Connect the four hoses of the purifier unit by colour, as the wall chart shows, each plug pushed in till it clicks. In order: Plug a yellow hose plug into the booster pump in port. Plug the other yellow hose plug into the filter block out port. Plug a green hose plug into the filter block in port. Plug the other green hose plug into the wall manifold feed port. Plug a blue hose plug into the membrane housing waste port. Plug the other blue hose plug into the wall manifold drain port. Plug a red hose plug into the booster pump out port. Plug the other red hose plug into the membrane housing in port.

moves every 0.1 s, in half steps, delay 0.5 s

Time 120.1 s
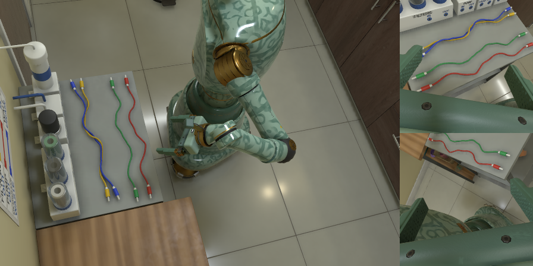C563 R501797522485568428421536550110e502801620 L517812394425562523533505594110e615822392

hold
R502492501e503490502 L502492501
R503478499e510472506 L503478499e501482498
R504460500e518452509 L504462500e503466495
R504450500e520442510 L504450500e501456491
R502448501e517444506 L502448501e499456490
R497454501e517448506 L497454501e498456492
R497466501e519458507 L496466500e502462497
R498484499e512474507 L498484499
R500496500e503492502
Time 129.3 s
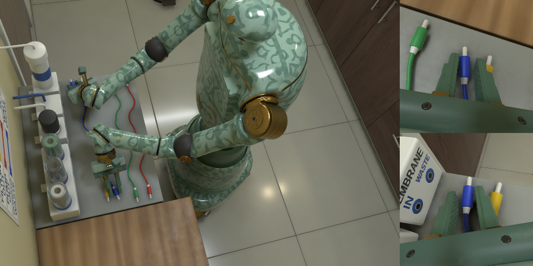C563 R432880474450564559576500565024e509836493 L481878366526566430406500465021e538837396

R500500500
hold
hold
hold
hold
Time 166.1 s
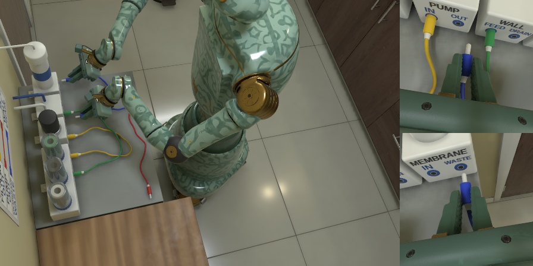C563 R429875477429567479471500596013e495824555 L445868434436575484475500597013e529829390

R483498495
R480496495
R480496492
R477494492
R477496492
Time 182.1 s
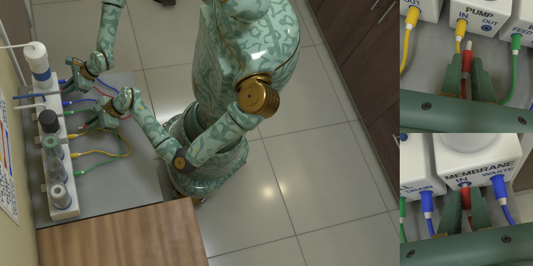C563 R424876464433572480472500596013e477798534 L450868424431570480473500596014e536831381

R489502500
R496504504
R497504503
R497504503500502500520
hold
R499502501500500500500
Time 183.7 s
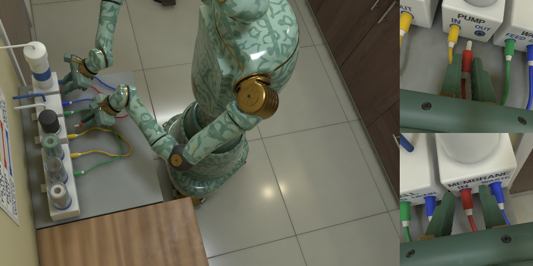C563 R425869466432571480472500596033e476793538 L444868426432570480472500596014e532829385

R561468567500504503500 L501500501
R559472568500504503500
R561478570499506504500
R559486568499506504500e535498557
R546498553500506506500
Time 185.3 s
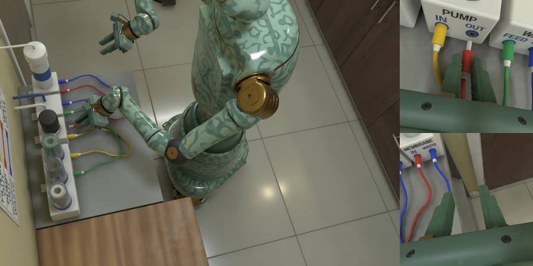C563 R457853500425565487482499598033e489788573 L440874428432570481474500596014e530829389

L479498494
L474498493
L477498492
L474500493
L477500492
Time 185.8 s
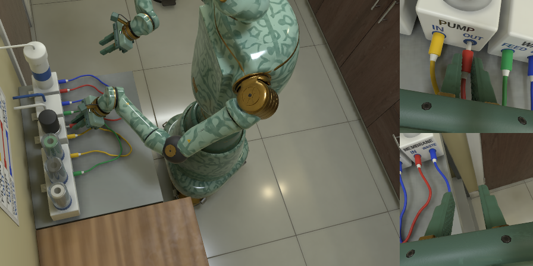C563 R457853500425565487482499598033e489788573 L436874427432571482474500596014e528827390

L481498494
hold
hold
L490500496
L499500499
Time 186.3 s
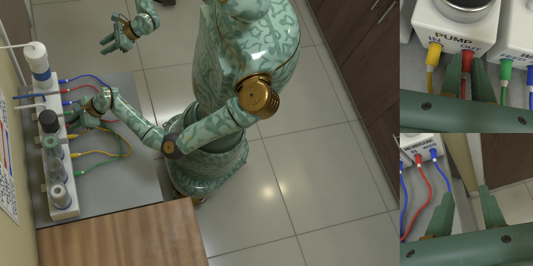C563 R458852500425565487482499598033e489788573 L434874426433572482473500596014e526825392

L500502500
L499500499500500503519
L499500499
hold
hold
R503500500499500501500 L503496500
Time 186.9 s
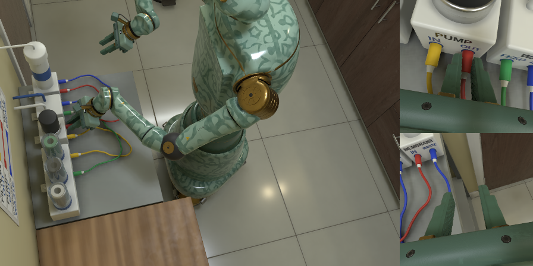C563 R457853500425565487482499598033e489788573 L434874426433572482474500596014e526826391

L504478501
L511458500
R500498500 L532444492499502501500
L557440479499502501510
L572446469499500501500
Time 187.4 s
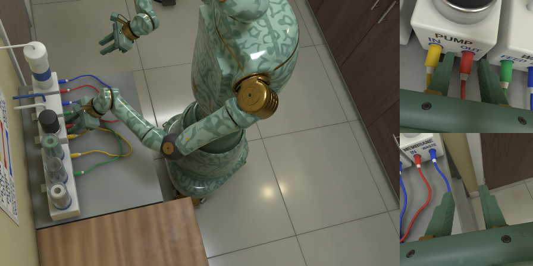C563 R457853500425565487482499598033e489788573 L433874426432571482474499596033e526826391

L576454459
L577464455499500501500
L580466452
L582470450499498501500
L581476447499498501500
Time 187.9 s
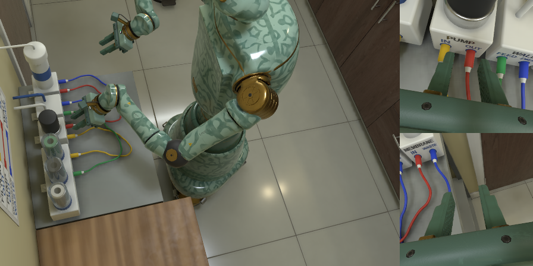C563 R457853500425564486482500598033e489788573 L442862424431570482474499597043e532827380

L583482446497500503500
L579490447
L562502459499498501500
L541512473
L521512486
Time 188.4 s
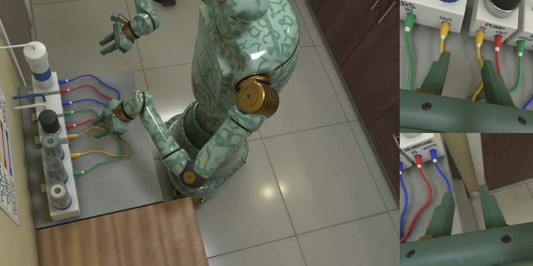C563 R457853500425564486482500598033e489788573 L463853412430569482474499597043e548827364

L507504495500500500500
hold
hold
hold
hold
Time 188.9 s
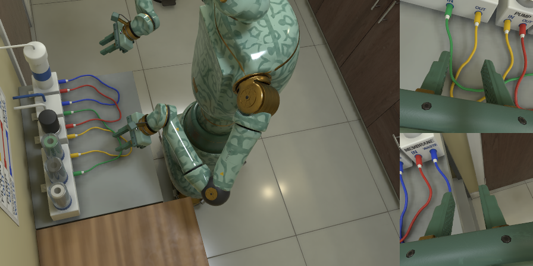C563 R457853500425564486482500598033e489788573 L478852402429567481474500597043e560825354

hold
hold
hold
hold
hold
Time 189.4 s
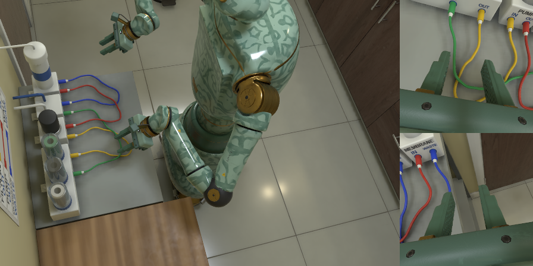C563 R457853500425564486482500598033e489788573 L479853401429567481474500597043e561824354

hold
hold
hold
hold
hold
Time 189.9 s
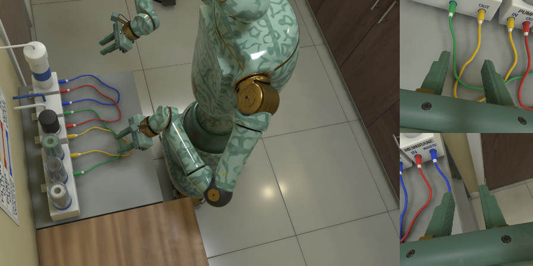C563 R457853500425564486482500598033e489788573 L479853401429567481474500597043e561824354

done
